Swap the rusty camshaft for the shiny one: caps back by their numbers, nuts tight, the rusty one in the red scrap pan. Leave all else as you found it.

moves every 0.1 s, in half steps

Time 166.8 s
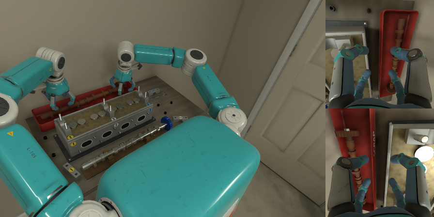C540 R471648454489598518492517402061t500463623i537500623m500537623r463500623e549600450 L417640411489598519401488506060t500537623i537500623m500463623r463500623e417586328

R584478417489502494500e559478513 L589474413489500494500
R583478415489502494500 L592492410489500494500
R581484417489500494500 L592504410489502494500
R583492418489500494500 L592512413491502492500
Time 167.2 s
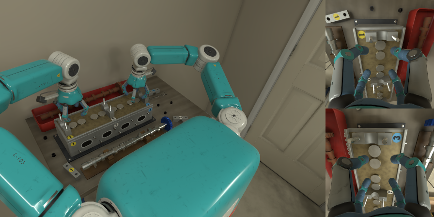C540 R489644436493599511492510401060t500463623i537500623m500537623r463500623e561596453 L436638391493599511401492507060t500537623i537500623m500463623r463500623e416578317

R580516421488500492500 L586534418491500492500
R575540425488500492500 L577558423489500494500
R571552429489500494500e528512508 L571570429489500494500e497506503
R564550437490500495500 L566566435489500494500e499506508
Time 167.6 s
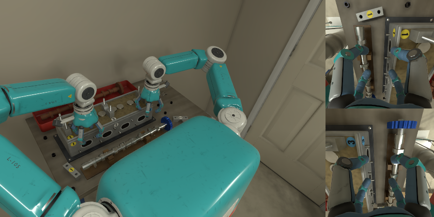C540 R505651420498600503492503400060t500463623i537500623m500537623r463500623e569597454 L453649374497600504400497508060t500537623i537500623m500463623r463500623e414577314

R547542454493500495500 L550554451493502495500e500508513
R526534475 L529542472496502495500
R508518491 L512524490497500497500
R502506496
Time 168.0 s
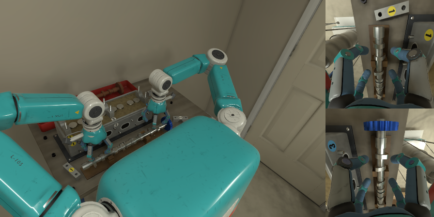C540 R512659413500600500492500400060t500463623i537500623m500537623r463500623e571600455 L460659367500600500400500508060t500537623i537500623m500463623r463500623e414579316

hold
hold
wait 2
L500496500
R500498500
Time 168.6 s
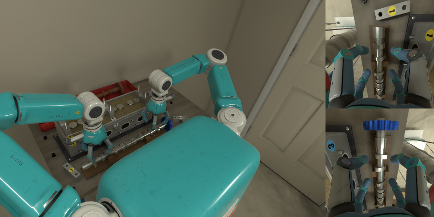C540 R512659413500600500492500400060t500463623i537500623m500537623r463500623e571600455 L460659367500600500400500508060t500537623i537500623m500463623r463500623e414580316

L500498500
hold
hold
hold
R502516496 L502518496
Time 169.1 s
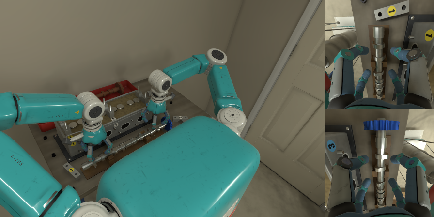C540 R512659413500600500492500400060t500463623i537500623m500537623r463500623e571600455 L460659367500600500400500508060t500537623i537500623m500463623r463500623e414580316

R500534494500502500500 L500538494
R500546494 L500548494
R500546497500500500500 L500546497
R502538499 L502538499
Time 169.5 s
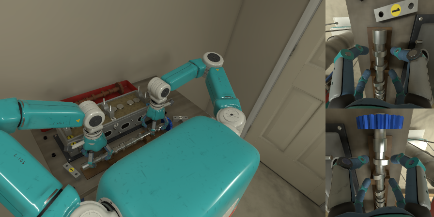C540 R512668412500600500491500400060t500463623i537500623m500537623r463500623e569606456 L460668367500600500400500508060t500537623i537500623m500463623r463500623e413584319

R502526499 L502528499
R502512499 L502514499
R502502499
hold
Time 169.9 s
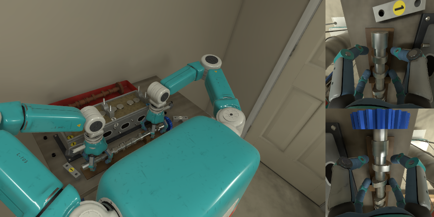C540 R512672412500600500492500400060t500463623i537500623m500537623r463500623e568608457 L460672367501600500400501508060t500537623i537500623m500463623r463500623e413586321

hold
Rt500505500i495500500m500495500r505500500 Lt500495500i495500500m500505500r505500500
hold
Ri495500500m500495500r505500500 Lt500495500i495500500m500505500r505500500
Rt500505500i499500500m500495500r505500500 Lt500495500i495500500m500505500r499500500
Ri501500500m500495500r505500500 Lt500495500i495500500m500505500r499500500
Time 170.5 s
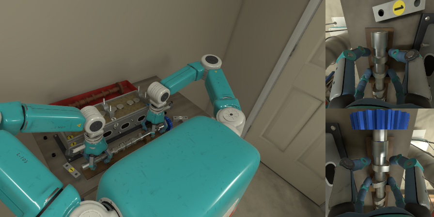C540 R512672412500600500492500400050t500469623i533500623m500532623r468500623e568608457 L460672367501600500400501508049t500531623i532500623m500468623r465500624e413586321

Rt500504500m500495500r505500500 Lt500495500i495500500m500505500
Rt500504500m500498500r505500500 Lt500497500i499500500m500505500
Rt500499500m500501500r505500500 Lt500495498i494500498m500506498r507500498
Rt500504498i492500498m500491497r508500497 Lt500486494i480500492m500519492r522500493
Rt500514494i477500492m500477491r520500491 Lt500477489i468500484m500531484r533500486
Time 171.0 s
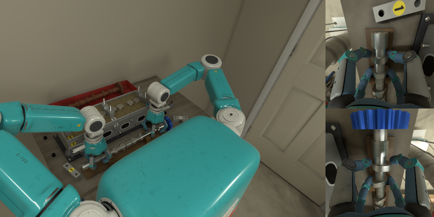C540 R512672412500600500492500400043t500472622i533500623m500529623r473500623e568608457 L460672367501600500400501508040t500526623i528500623m500473623r467500623e413586321

Rt500523489i466500484m500466482r531500482 Lt500476487i465500480m500534480r535500483
Rt500523489i466500483m500465481r533500480 Lt500477488m500533481
Rm500467481r532500481 Lm500532481r533500484
hold
R502486499 L502486499
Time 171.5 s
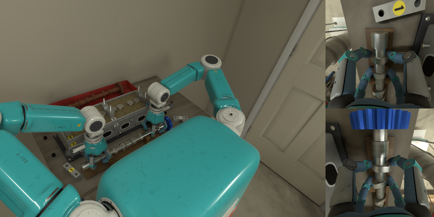C540 R512673412500600500492500400038t500475622i530500622m500527622r475500622e568608457 L460673367501600499400501508038t500525622i528500623m500474623r468500622e413586321

R502470499 L502472499
R500448497 L502452499
R500430497 L502434496501500502500
R499410498 L502416499
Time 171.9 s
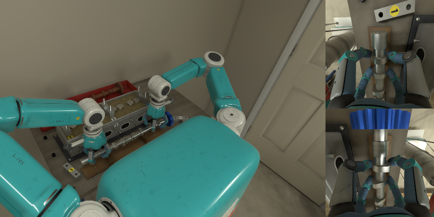C540 R512663412500600500492500400038t500475622i530500622m500527622r475500622e569604456 L460662367500600500400500508038t500525622i528500623m500474623r469500622e413583318

R498400501e511448488 L497406503
R491398511e510450487 L491404511
R480404523e502460487 L480406523
R467414539e494472490 L467416539
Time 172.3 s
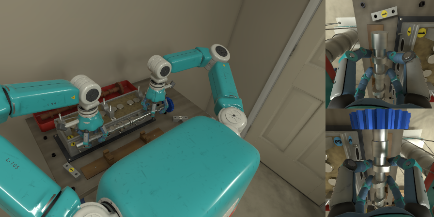C540 R508644417500600500492500400038t500475622i530500622m500527622r475500622e571594453 L456643371500600500400500508038t500525622i528500623m500474623r469500622e415576312

R453426553e482480492 L453428553
R443442565e471490494 L443446565m501532481r532500486
R436456573500500500500m499467481r531500482e464498494 L436460573m501532481
R436470576m499467481e458504494 L435474575m501532481
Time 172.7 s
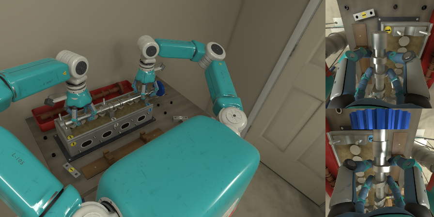C540 R495634432500600499491499400038t500475622i530500622m500527622r475500622e565592452 L443634386500600500400501508038t500525622i528500623m500474623r469500622e417576317

R436480576m499467481e454504492 L435484575m502532480
R446494563m498467481e457508493 L446498563m502532480r532500485
R464510541m498467481e470512496 L463512540m502532480
R483512520m498467481e484514500 L483516520m502532480
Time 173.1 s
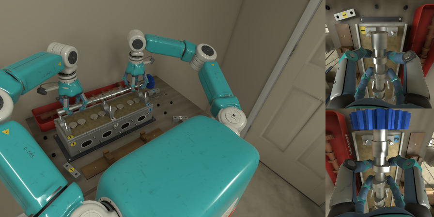C540 R485636444500600500492500400038t500475622i530500622m500527622r475500622e557595451 L433636398501600499400501508038t500525622i528500623m500474623r469500622e419581326

R497500505m498467481e494502500 L495504504m502532480
Rm498467481e500498500 Lm502532480
Rm498467481 Lm502532480
Rm498467481 Lm502532480
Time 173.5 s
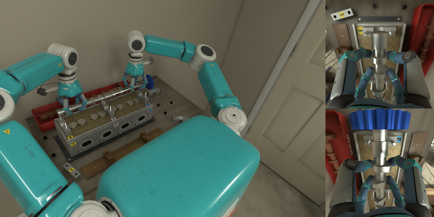C540 R485637444500600500492500400038t500475622i530500622m500527622r475500622e556596451 L433636398500600500400500508038t500525622i528500623m500474623r469500622e419582327

R503502497m498467481 L500504497m502532480
R502520496m498467481 L500522494m503533480
R502538496m498467481e502518506 L502538493m503533480
R502546496m497467481e501524507 L502546496m503533481
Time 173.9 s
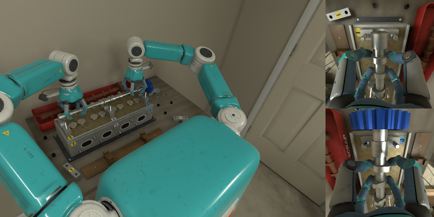C540 R484645444500600500492500400038t500475622i530500622m500527622r475500622e556598452 L433644398500600500400500508038t500525622i528500623m500474623r469500622e418584327

R503540497m497467481e502520506 L502542496m503533480
R503526497m497467481e500510503 L502528496m503533481r531500486
R503514497m497467481e500510503 L502516496m503533481
R503510497m497467481e498506501 L502514496m503533480
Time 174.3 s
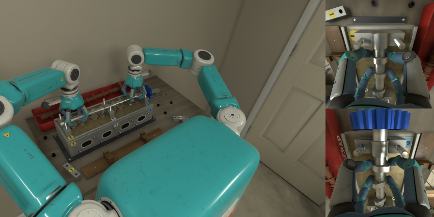C540 R484652444500600500492500400038t500475622i530500622m500527622r475500622e557602453 L433651398500600500400500508038t500525622i528500623m500474623r469500622e416587327

R503506497m497467481e498506501 L503510497m503533480
Rm497467482r531500483e498506501 Lm503533481
Rm497467482 Li466500481m503533481
R502500499499500498500m497467482 Lm503533481
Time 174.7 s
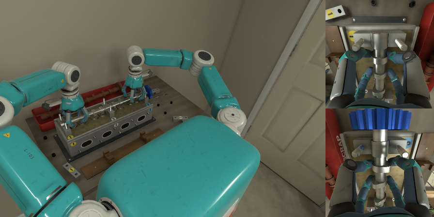C540 R484652444499600500492500400038t500475622i529500622m500527622r476500622e557603453 L433652398500600500400500508038t500525622i528500623m500474623r469500622e416588328

Rm497467482 Lm504533481
Rm497467482 Lm504533480
R502506499t500511496i483500494m498482493r517500493 L502502499t500488495i481500493m502518492r517500495
Rt500499500i499500500m500499500r501500500 Lt500501500i499500500m500501500r501500500
R503504500t500498500i501500500m500501500r499500500 L502500499t500502500i501500500m500499500r499500500
R502502499t500497500i503500500m500502500r498500500 Lt500502500i503500500m500498500r498500500
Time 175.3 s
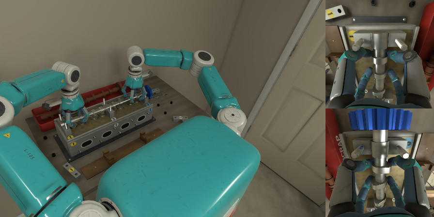C540 R485653444500600500492500400042t500473622i530500623m500529623r474500622e557603454 L433652398500600500400500508042t500527623i530500623m500472623r467500622e416588328

R502492499t500497500i504500500m500503500r497500500e497490497 L500492497t500503500i504500500m500497500r497500500
R502476499t500493500i507500500m500507500r491500500 L502478496t500508500i507500500m500492500r494500500
R502458499t500492501i506500500m500508500r489500500 L503458497t500509500i507500500m500491499r493500500
R503442497i505500500m500507500r492500500 L503442500i504500500m500493500r496500501
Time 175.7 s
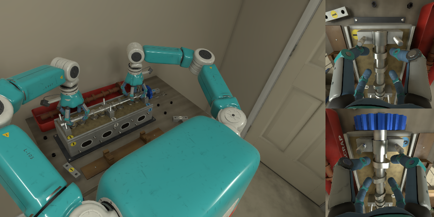C540 R485647444500600500492500400056t500466622i537500623m500535623r465500623e557601453 L433646398500600500400500508058t500536623i536500623m500464623r461500622e416586327

R502438496i502500500m500503500 L502440499t500503500m500497500r500500501
R502444499i499500500 L502444499r503500500
R502460499 L502460499m500501500r503500500
R502480499 L502480499
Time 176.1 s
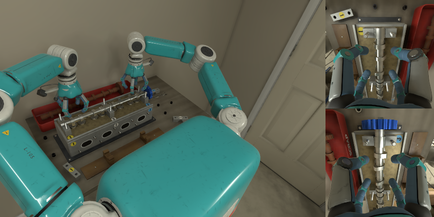C540 R485638444500600500491500400060t500464623i537500623m500537623r463500622e556596451 L433637398500600500400500508061t500537623i537500623m500463623r462500623e418582326

hold
hold
L502496499
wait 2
L503496497
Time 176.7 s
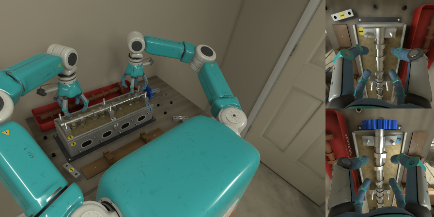C540 R485638444500600500492500400060t500464623i537500623m500537623r463500622e556596451 L433636398500600500400500508060t500537623i537500623m500463623r463500623e419582326

hold
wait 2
Lt500501501i503500501m500498501r497500501
Lt500510503i515500502m500490503r485500502
L502498499t500520503i535500500m500477503r466500500
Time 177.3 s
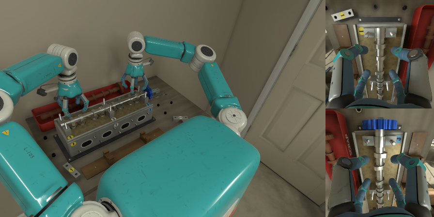C540 R485638444500600500492500400060t500464623i537500623m500537623r463500622e556596451 L433636398500600500400500508066t500540624i541500624m500461624r459500624e418582326

Lt500529501i546500492m500469500r454500492
Lt500526498i540500487m500473497r460500487
Lt500517497i528500485r476500489
Lm500493498r489500493
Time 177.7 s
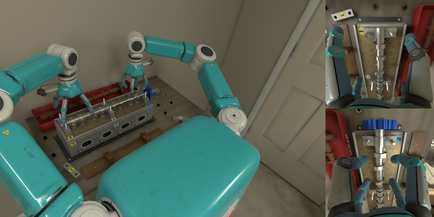C540 R485638444500600500492500400060t500464623i537500623m500537623r463500622e556596451 L433636398500600500400500508126t500570624i587500615m500430624r413500616e418582326

Li509500493r491500493
hold
Rt500497501i503500501m500501501r497500501 Lr494500495
Rt500489503i516500502m500510503r483500503 Lr497500497
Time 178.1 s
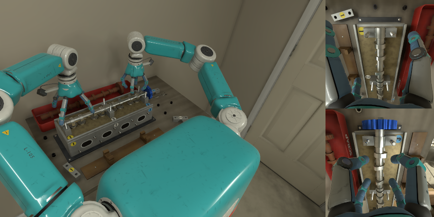C540 R485638444500600500492500400061t500463623i537500623m500537623r462500623e556596451 L433636398500600500400500508126t500573623i596500609m500427623r407500611e418582326

Rt500479503i535500500m500523503r460500498 Lr497500497
Rt500471500i546500492m500530500r449500488
Rt500474498i540500487m500526498r462500487
Rt500483497i528500485m500516497
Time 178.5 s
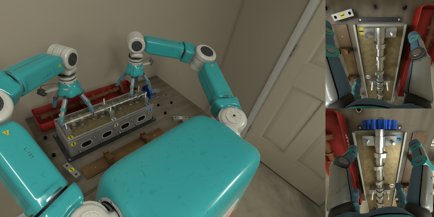C540 R485638444500600500492500400117t500435625i580500620m500565625r416500617e556596451 L433636398500600500400500508126t500573623i596500608m500427623r404500608e418582326

Rr489500492
Ri509500493r492500494
Ri504500497
R504484505500502500500t500509500m500492500 L502486490500502500500t500491500m500508500
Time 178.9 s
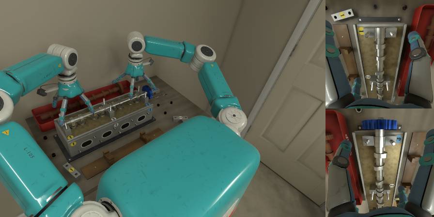C540 R485638444500600500492500400126t500427623i595500609m500572623r404500609e556596451 L433636398500600500400500508126t500573623i596500608m500427623r404500608e418582326

R510460518500508500500t500513500i501500499m500489500 L505466478500508500500t500488500m500512500
R522462547500520500500t500512500m500489500 L508476451500518500500t500489500m500511500
R539494582500536500500t500508499m500490499e536498508 L512518419500532500500t500491499m500510499e468492432
R547522607500546500500t500506500m500497500e544510515 L515552400500540500500t500493500m500503500e458506417
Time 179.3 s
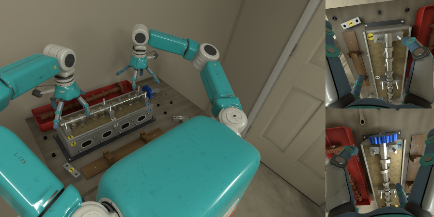C540 R489633454500600500477500403105t500441623i596500608m500559624r403500608e560594452 L434635388500600500402500522106t500560623i596500608m500440624r404500608e415579317

R550530613500550500500t500505500m500497500e539518514 L516564396500542500500t500494500m500504500
R549540609500548500500t500498501m500496500e530524514 L516570399500540500500t500502500m500504500
R544558600500542500500t500505501i498500502m500482500r502500502e526530512 L513576402498538501500t500495501i498500502m500518500r503500503
R539576591501538502500t500501500i500500501m500497500r501500500 L512584419498532501500t500499500i501500500m500502500r500500501
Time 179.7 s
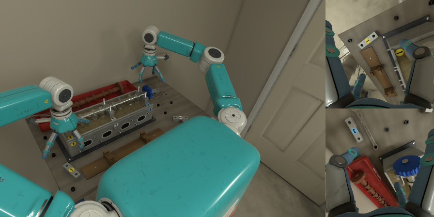C540 R499643478500600499445499417096t500444624i596500608m500553624r404500609e567599455 L437650366499600501413499550096t500556624i596500609m500447624r404500608e407584301

R535588581503534500500t500510500i498500502m500488500r501500501 L510596444499522498500t500492500i499500501m500510500r501500501
R534592576502532499500t500499499i501500500m500507499r499500499 L505592469499514498500t500501499i501500499m500494499r499500499
R531592573500532500500r497500497 L503570485
R527580559500526500500r498500498 L502542493i503500497
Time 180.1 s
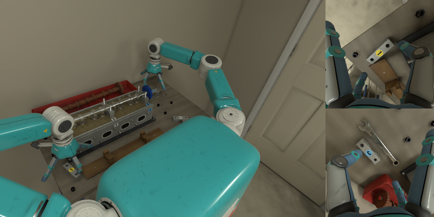C540 R507663495500600499426500433090t500447623i595500610m500551623r405500610e568610457 L438669358500600500420500560090t500553623i594500610m500450623r405500610e402592299

R519560537501516502500r498500498 Lt500501500i503500497m500496500
R509534519501508502500
R502512506 Li502500498
R502500499
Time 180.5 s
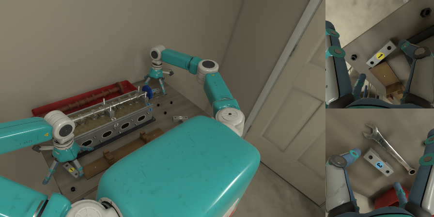C540 R509672501500600499420499439095t500446623i596500608m500554623r406500610e567615457 L438671358500600500420500559095t500554623i594500610m500446623r405500610e402594299

L502498499
hold
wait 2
L500498500i502500498
hold
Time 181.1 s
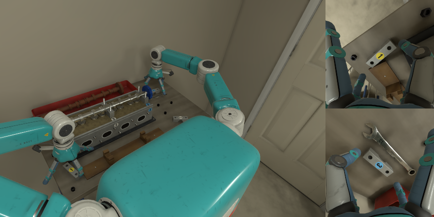C540 R509672500500600499421499439095t500446623i596500608m500554623r406500610e568615457 L438672358500600500420500559095t500554623i594500611m500446623r405500610e402594299

hold
hold
R500508500t500504500m500496500r498500498 L500508497t500497500i503500497m500504500r499500499
R500520500t500510500i497500502m500488500r500500499 L499520498t500488500i502500499m500517500r501500500
